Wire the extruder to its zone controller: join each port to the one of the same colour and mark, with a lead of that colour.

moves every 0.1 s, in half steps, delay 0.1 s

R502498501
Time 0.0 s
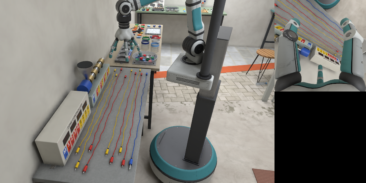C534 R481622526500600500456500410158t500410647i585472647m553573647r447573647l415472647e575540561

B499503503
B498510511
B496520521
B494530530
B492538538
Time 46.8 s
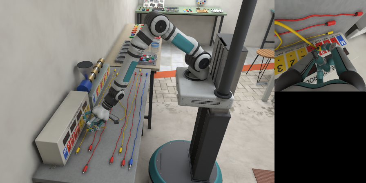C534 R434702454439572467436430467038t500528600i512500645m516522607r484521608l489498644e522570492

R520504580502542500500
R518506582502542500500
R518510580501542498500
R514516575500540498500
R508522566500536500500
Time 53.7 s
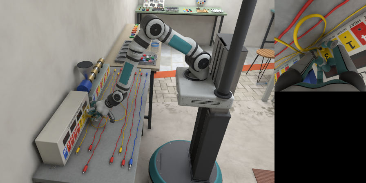C534 R431711487430570509430429509038t500528600i515495647m516522607r484521608l486496647e517575495

Ri490503497
Rl508502496
Ri489503495l511503494
R500496502i484504492l515504490
Ri483504490l519505487
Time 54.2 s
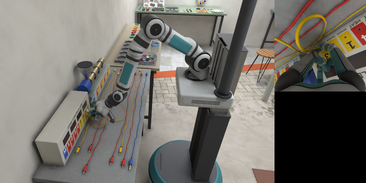C534 R431711487430570509430429509038t500528600i509498647m516522607r484521608l491498647e517575495

Ri481504488l520504486
Ri479504486l521503486
Ri479503486l521502486
hold
R495498503
R489496505
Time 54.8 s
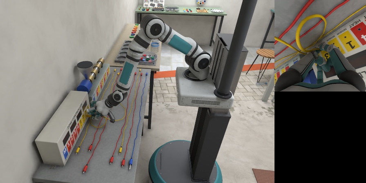C534 R431711488430571509430429509038t500528600i508498647m516522607r484521608l491498646e517575495

R483496506
R475496506
R471494507i495504496l507504496
R469492508i492509493l511509493
R473494507i489512490l515514489
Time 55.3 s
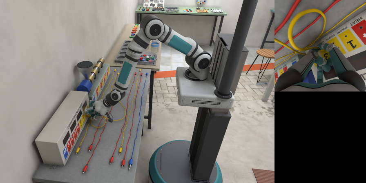C534 R428711488431571509429430509038t500528600i509493647m516522607r484521608l491493647e516576496

R474492504i485517487l515518488
Ri485519487l514520487
Ri487520488l515520486
R472490503
hold
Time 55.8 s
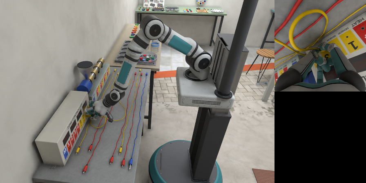C534 R428712488431572509428431509038t500528600i509498645m516522607r484521608l491498646e516576496

hold
R478488503
R486488501
R496488499
R504488499
R506488501
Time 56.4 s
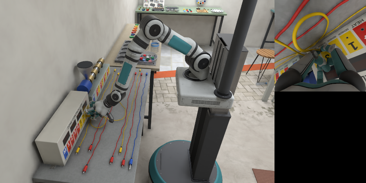C534 R430712488431571509429430509038t500528600i509506644m516522607r484521608l491505645e517576495

R506488501i491488499l509490498
Ri490487499l510487499
R502498501i492486500l507486500
Ri494492498l508486498
R504504501i495497497l509490496
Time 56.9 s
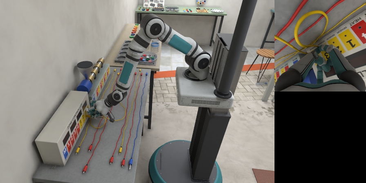C534 R430710488429570509431428509038t500528600i506498646m516522607r484521608l494497646e517575495

R504504501500500498500i509494501l492490501
Ri509495501l492492501
Ri509496501l491494501
Ri510498500l489499500
Ri507500500l491502500
Rl495503501
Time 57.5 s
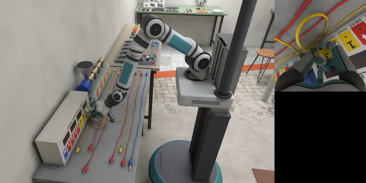C534 R430711488430571509430429509038t500528600i516493646m516522607r484521608l484491646e517575495

Ri502501501
hold
hold
hold
R512490499
R524480496500496500500
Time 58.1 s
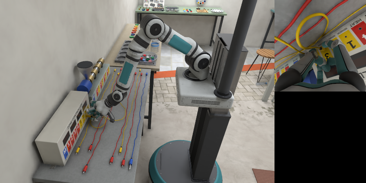C534 R431710488430571509430429509038t500528600i520494647m516522607r484521608l481493647e518574495

R534468487500486500500
R537464476500474498500
R530470470500464498500
R518480471500460498500
R507490471500458498500
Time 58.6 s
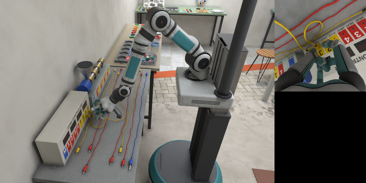C534 R439703481431572491429430490038t500528600i520494647m516522607r484521608l481493647e524566498

R501494471500458498500
R499494469500458498500
R501496469501458498500
R502498467501458498500
R500496465500458498500
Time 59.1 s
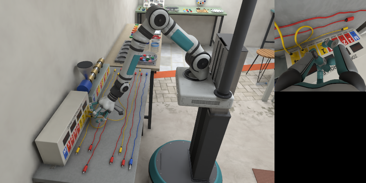C534 R439702471441573466437432463038t500528600i520494647m516522607r484521608l481493647e523566502

R499496461501458496500
R500496459501458498500
R500498457501458498500
R501498454501456498500
R500496451503456497500
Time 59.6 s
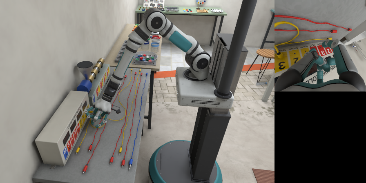C534 R438702458460575448455434440038t500528600i520494647m516522607r484521608l481493647e519570502

R499498447503458497500
R498498441504458499500
R499500438504460499500
R500498442504464499500
R501498446504470499500
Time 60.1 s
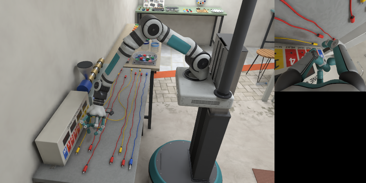C534 R438702442483578440480438424038t500528600i520494647m516522607r484521608l481493647e515577497

R501498454504476499500
R501498461502480500500
R500498473500486500500
R500498484500492500500
hold
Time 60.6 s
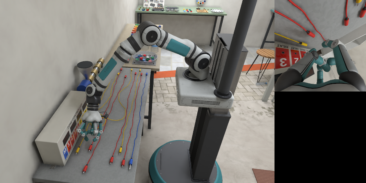C534 R438703432494580440492440421038t500528600i520494647m516522607r484521608l481493647e513583492

R502496500
R502496501
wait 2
Rl492498500
Rl490497499
Rl480494505
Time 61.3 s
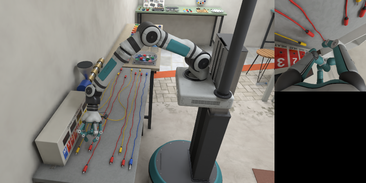C534 R438703432494580440492440421038t500528600i520494647m516522607r484521608l478493647e513583492

Rl477493505
Rl477493504
Rl476492501
Rl476492499
Rl476492498
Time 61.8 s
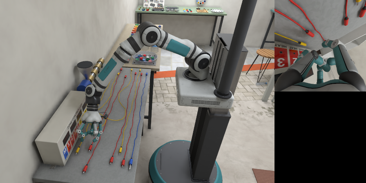C534 R438703432494580440492440421038t500528600i520494647m516522607r484521608l450484652e513583492

Rl476492495
Rl480493495
Rl484495495
Rl489496497
R502498501l494498498
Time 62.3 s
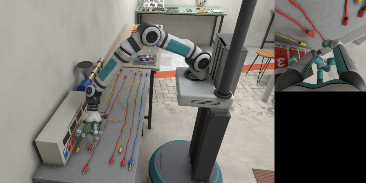C534 R438703432494580440492440421038t500528600i520494647m516522607r484521608l415472646e513583492

R501504496496500501500
R501514489490502502500
R501530485486504501500
R501544485486504501500
R500544492490504502500
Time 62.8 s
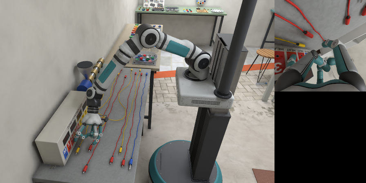C534 R438708429492575434491434426038t500528600i520494647m516522607r484521608l411471645e510589491

R501536498
R510520498
R519506495
R523498492
R525496492
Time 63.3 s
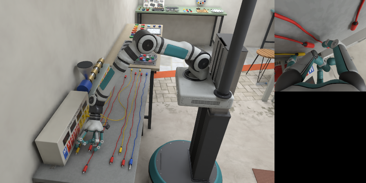C534 R440715427491573432491432428038t500528600i520494647m516522607r484521608l411471645e509591490

R527498493
R527496493
R529496493
R527496493
R520492497
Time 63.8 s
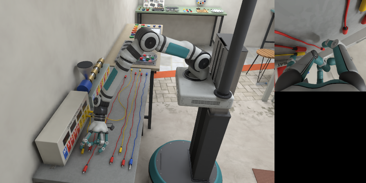C534 R447714425491573432491432428038t500528600i520494647m516522607r484521608l411471645e512587488

R510484500
R497476505502504500500
R484472512504508499500
R472472519506514499500
R463480526510520498500
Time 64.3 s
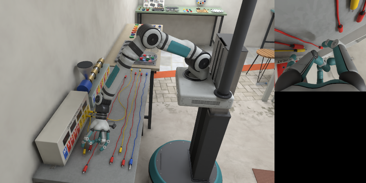C534 R446709426488575434487433427038t500528600i520494647m516522607r484521608l411471645e514583489

R464484528510520498500
R469486524508518498500
R478490518506514499500
R486494512504510499500
hold
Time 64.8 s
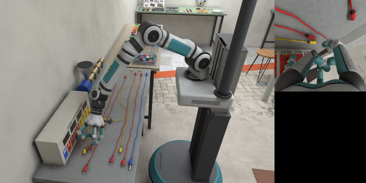C534 R437707432480579443474439425038t500528600i520494647m516522607r484521608l411471645e514581490

R500498502
hold
R502498501
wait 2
Rl507502502
Rl522507507
Rl523508507
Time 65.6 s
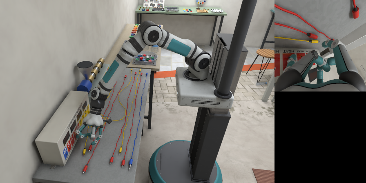C534 R436707432479580443473440425038t500528600i520494647m516522607r484521608l414472646e514581490

Rl524508505
Rl524508502
Rl524508501
Rl524508499
Rl523507497
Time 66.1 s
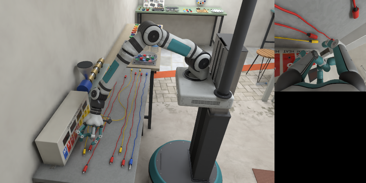C534 R436707432479580443473440425038t500528600i520494647m516522607r484521608l451484652e514581490

Rl522507496
Rl519506495
hold
hold
R499498502505496503500l503501499
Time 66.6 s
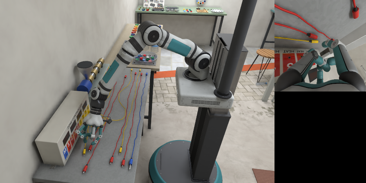C534 R436707432479580443473440425038t500528600i520494647m516522607r484521608l478493647e514581490

R496498501508490508500
R491500498514484513500
R485500499519478520500
R482500500522472523500
R481502498520470524500
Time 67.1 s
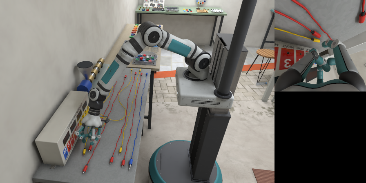C534 R433707432477584450491447415038t500528600i520494647m516522607r484521608l480494646e515582488

R483502498519470526500
R484502500519470526500
R484504500517468527500
R484510500516468525500
R488520501511476520500
